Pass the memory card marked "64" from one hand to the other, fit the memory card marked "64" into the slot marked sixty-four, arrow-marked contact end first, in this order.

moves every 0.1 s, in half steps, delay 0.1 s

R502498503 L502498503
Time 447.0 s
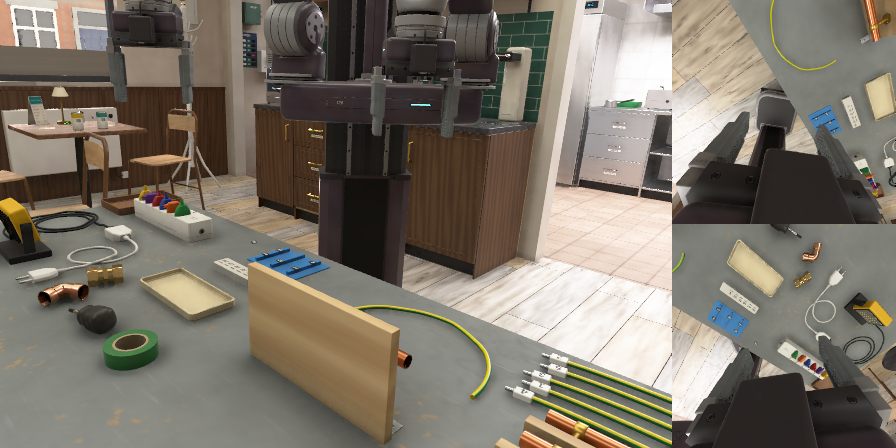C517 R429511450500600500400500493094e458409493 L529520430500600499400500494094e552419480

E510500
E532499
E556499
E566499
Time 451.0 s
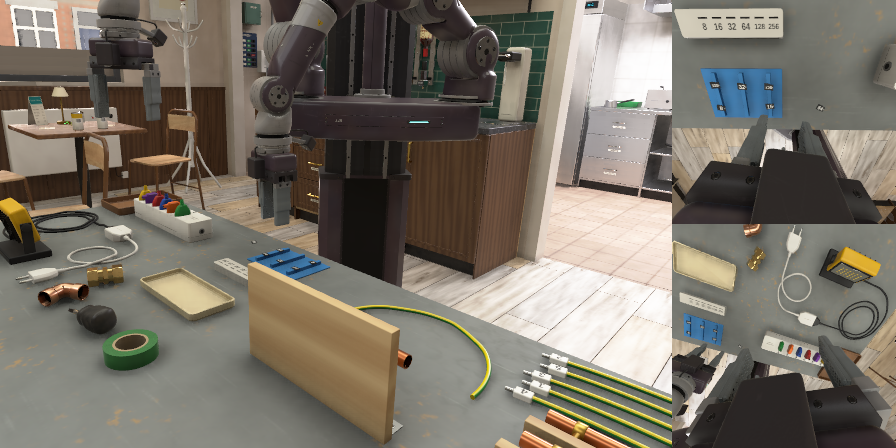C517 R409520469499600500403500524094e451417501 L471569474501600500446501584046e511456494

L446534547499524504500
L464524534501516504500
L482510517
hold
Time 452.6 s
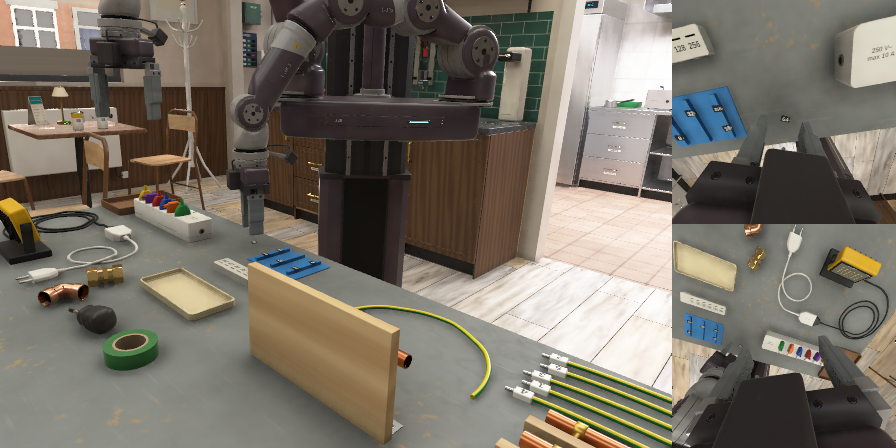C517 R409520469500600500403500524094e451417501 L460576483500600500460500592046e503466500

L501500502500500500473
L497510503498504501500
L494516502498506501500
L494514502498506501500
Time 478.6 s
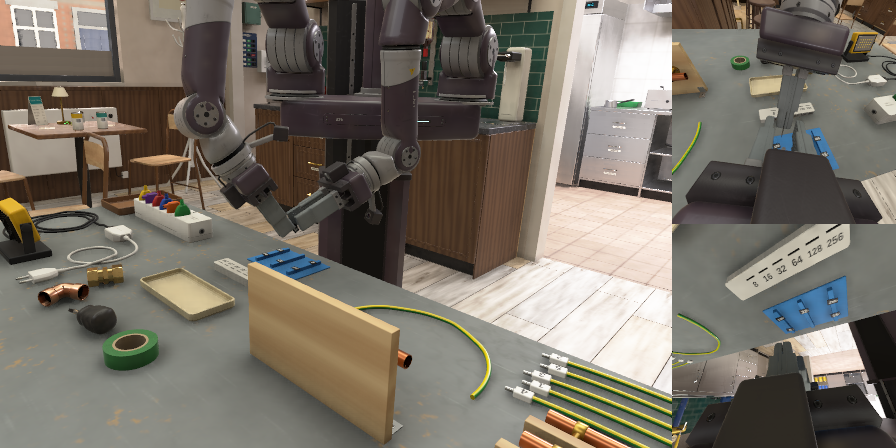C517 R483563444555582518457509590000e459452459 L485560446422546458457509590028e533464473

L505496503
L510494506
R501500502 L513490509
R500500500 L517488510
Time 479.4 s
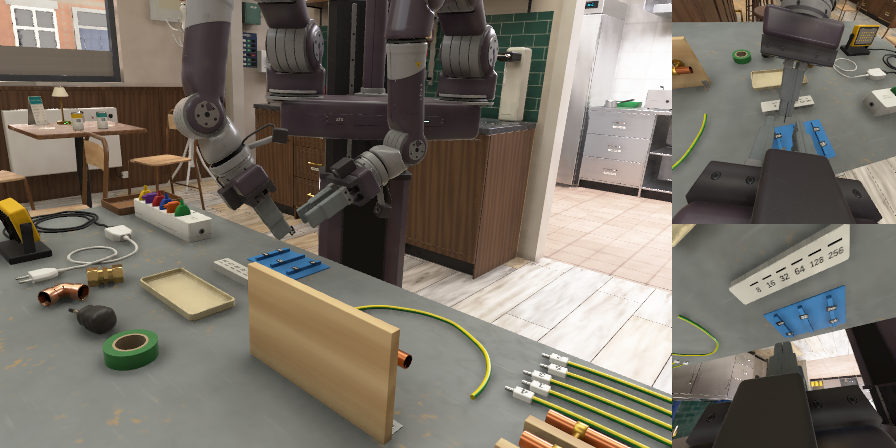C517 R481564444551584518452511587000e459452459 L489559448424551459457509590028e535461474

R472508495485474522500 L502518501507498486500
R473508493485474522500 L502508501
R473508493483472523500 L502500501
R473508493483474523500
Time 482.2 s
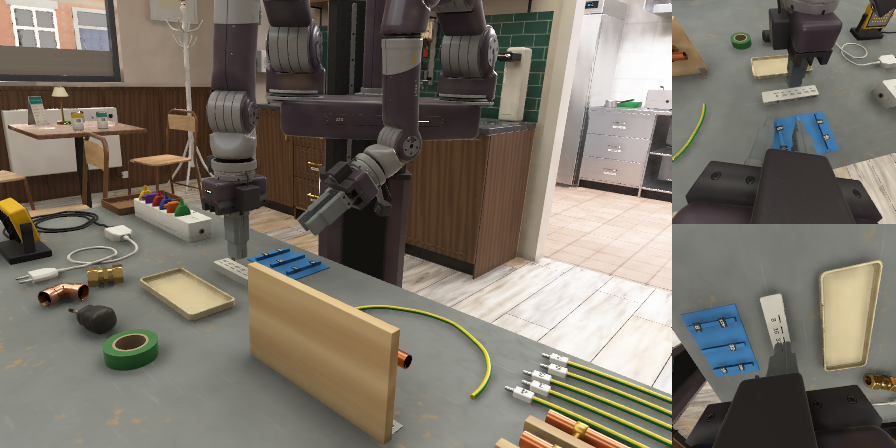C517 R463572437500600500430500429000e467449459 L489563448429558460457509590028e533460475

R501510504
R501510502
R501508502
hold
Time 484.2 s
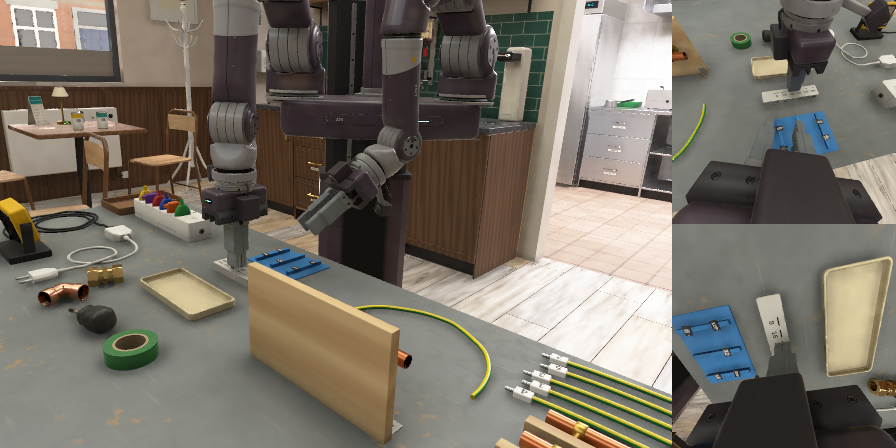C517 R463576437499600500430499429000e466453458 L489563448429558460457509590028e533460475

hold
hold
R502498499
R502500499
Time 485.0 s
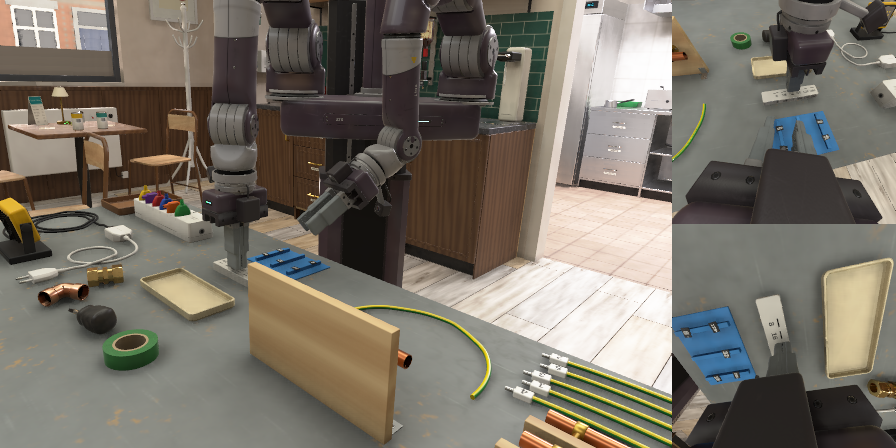C517 R463577437499600500430499429000e466453458 L489563448429558460457509590028e533460475

R503502503
R501502504
R501502502
R501502502
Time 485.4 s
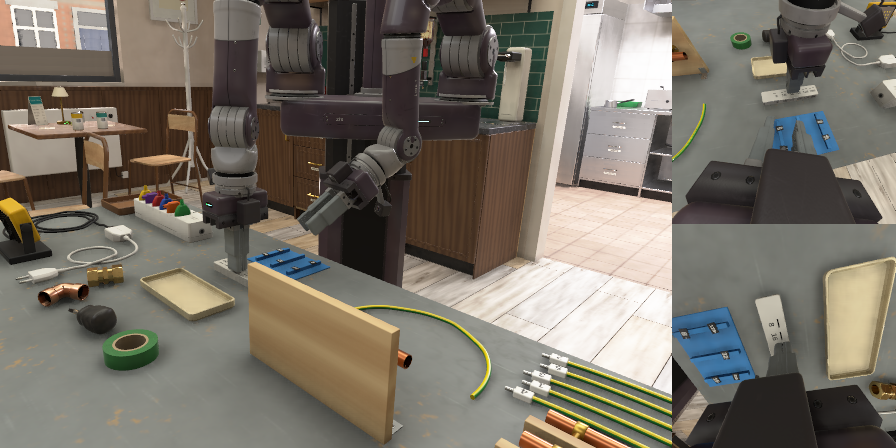C517 R463578437499600500430499429000e466454457 L489563448429558460457509590028e533460475

R502502501
hold
hold
hold
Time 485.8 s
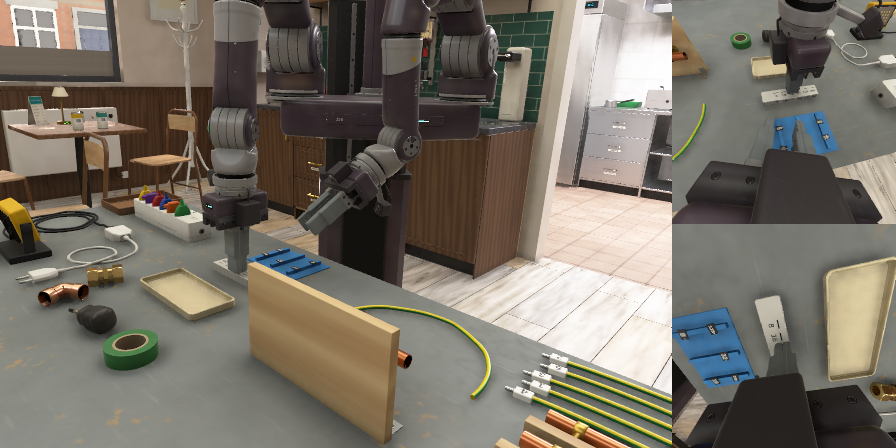C517 R463578437499600500430499429000e466455457 L489563448429558460457509590028e533460475

hold
R501498502500498500514
hold
hold
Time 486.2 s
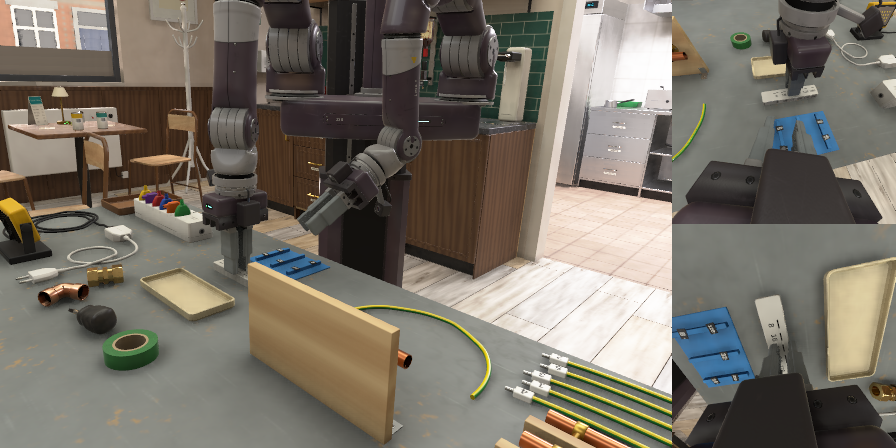C517 R463578437499600500430499428014e466455457 L489563448429558460457509590028e533460475

hold
R502496501
R502490501
R502480501500500500516
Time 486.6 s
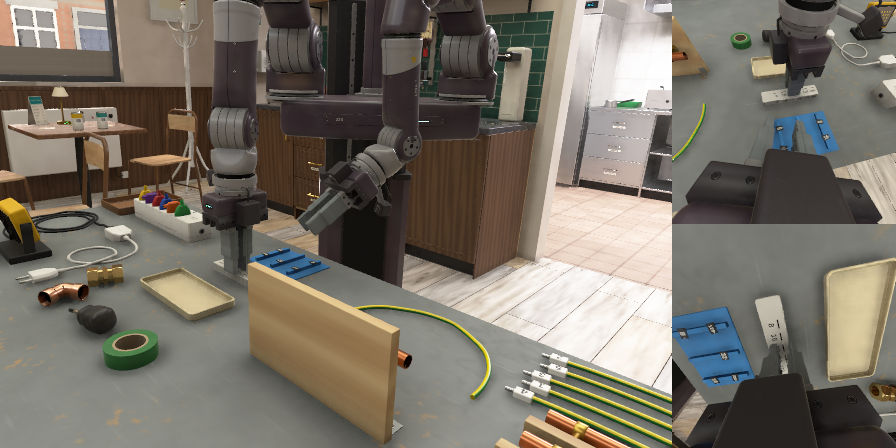C517 R463578437499600500430499428014e466455457 L489563448429558460457509590028e533460475

R502466501
R501454502
R501440504
R502436501
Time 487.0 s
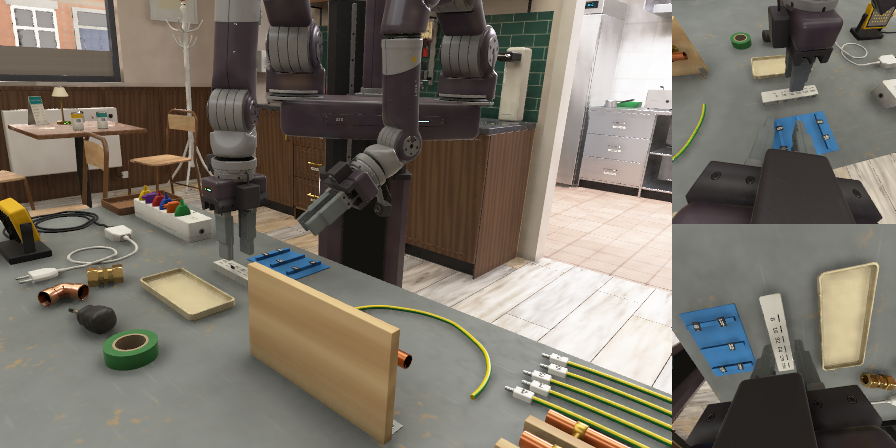C517 R463570437499600500430499428030e467449460 L489563448429558460457509590028e533460475

R502442501
R502452501
R501470502
R501490502
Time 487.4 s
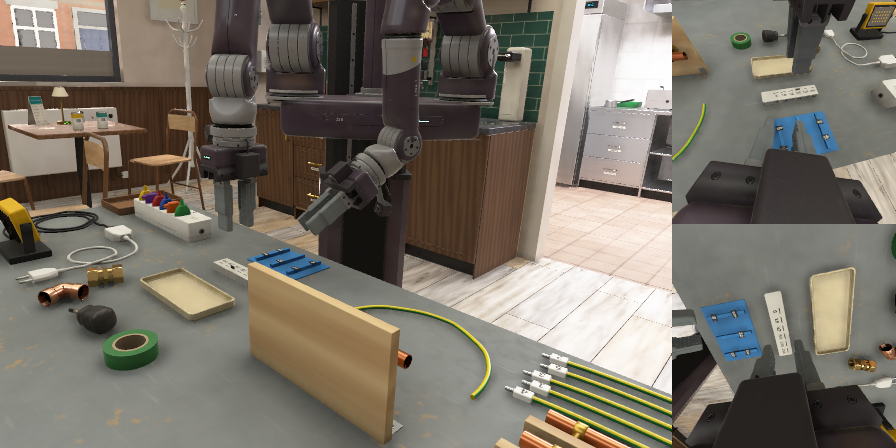C517 R463559437499600499430499428030e468439465 L489563448429558460457509590028e533460475

hold
hold
hold
hold
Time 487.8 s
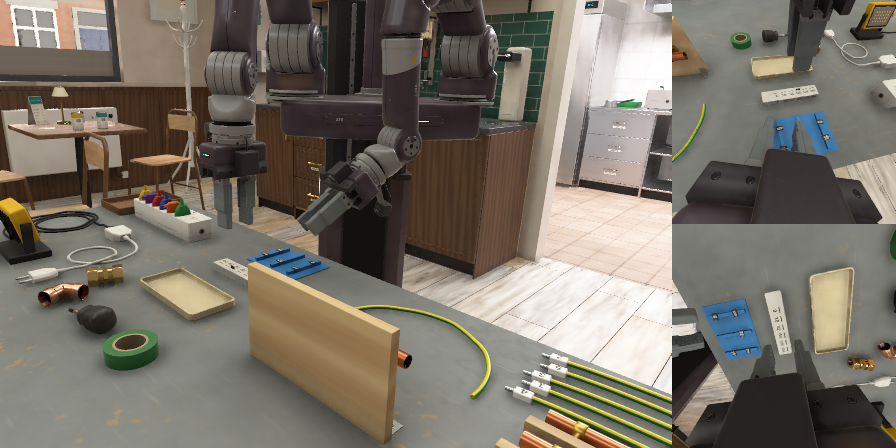C517 R463558437499600500430500428030e468438466 L489563448429558460457509590028e533460475

hold
hold
hold
hold
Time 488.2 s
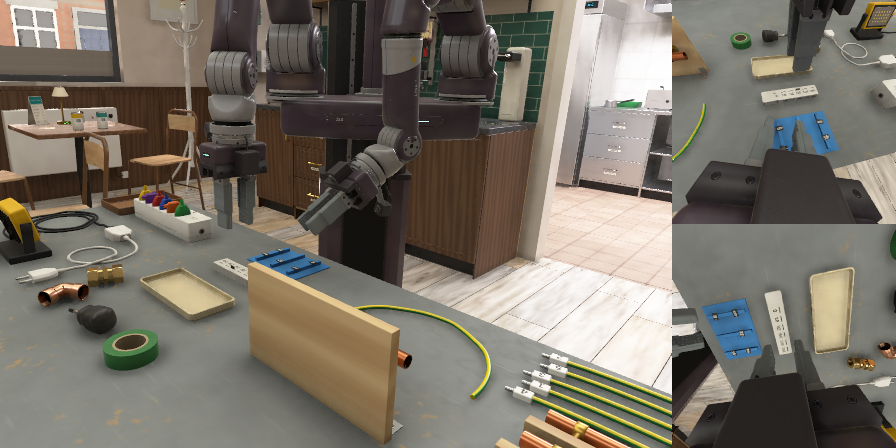C517 R463558437499600500430500428030e468438466 L489563448429558460457509590028e533460475

hold
hold
hold
hold
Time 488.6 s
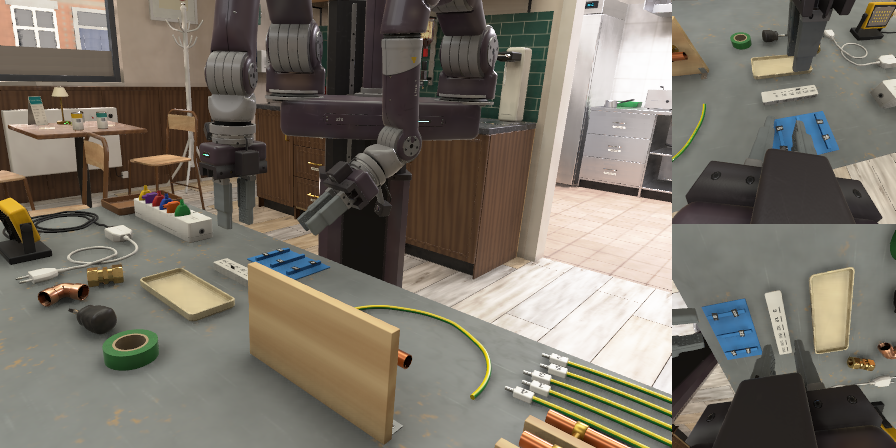C517 R463558437499600500430500428030e468438466 L489563448429558460457509590028e533460475

hold
hold
hold
hold
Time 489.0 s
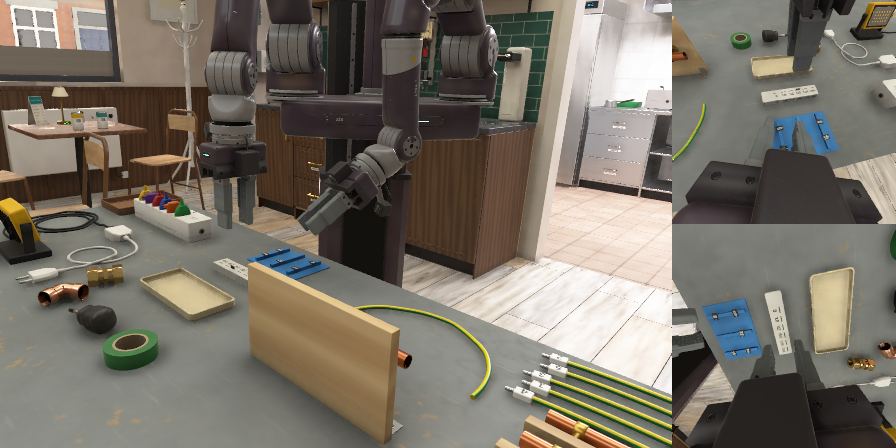C517 R463558437499600500430500428030e468438466 L489563448429558460457509590028e533460475

done
